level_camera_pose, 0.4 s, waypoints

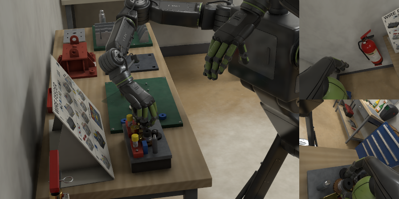R -51 799 1344, -1 100 0, 83 1 -55, 29, tips 14 25 124, 23 69 125, 6 69 125, -10 40 66, -21 39 59. L 169 487 1066, 0 100 0, 85 0 53, 96, tips 15 12 123, 21 -106 124, 4 -106 125, -13 -107 122, -28 -104 102. Base. Camera 1766, -2 47 88, 100 4 0
R487700586499600500583501445029t500500500i500500500m500500500r500500500l500500500 L542622517500600500585500553096t500500500i500500500m500500500r500500500l500500500 B500500500

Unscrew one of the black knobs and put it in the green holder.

R488699586499600500532500405030i500498500
